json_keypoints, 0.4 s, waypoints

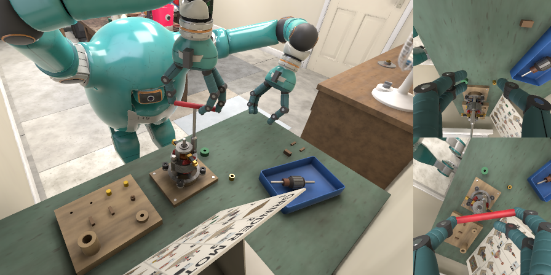R 471 -32 246, -1 -1 -100, 77 64 -2, 74, tips 0 -49 145, 12 57 146, -12 26 145. L 467 222 132, 5 -42 -91, 99 12 0, 49, tips 0 34 146, 12 -33 147, -12 -33 147. Base. Camera 854 -263 526, -62 45 -65, 54 84 7
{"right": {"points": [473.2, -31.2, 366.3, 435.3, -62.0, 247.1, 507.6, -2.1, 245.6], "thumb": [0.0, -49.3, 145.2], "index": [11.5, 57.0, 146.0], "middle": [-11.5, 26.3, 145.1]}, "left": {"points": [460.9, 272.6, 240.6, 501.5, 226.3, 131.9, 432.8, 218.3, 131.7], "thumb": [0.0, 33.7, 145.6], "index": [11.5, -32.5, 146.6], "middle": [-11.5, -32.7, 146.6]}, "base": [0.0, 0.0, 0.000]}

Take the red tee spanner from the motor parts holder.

{"right": {"points": [473.2, -31.4, 366.2, 433.0, -61.7, 247.0, 509.8, -2.2, 245.6], "thumb": [0.0, -51.7, 145.2], "index": [11.5, 59.3, 146.1], "middle": [-11.5, 29.0, 145.1]}, "left": {"points": [460.9, 272.8, 240.6, 501.8, 226.6, 131.9, 432.4, 218.4, 131.7], "index": [11.5, -33.4, 146.7], "middle": [-11.5, -32.9, 146.6]}, "base": [0.1, 0.0, 0.000]}
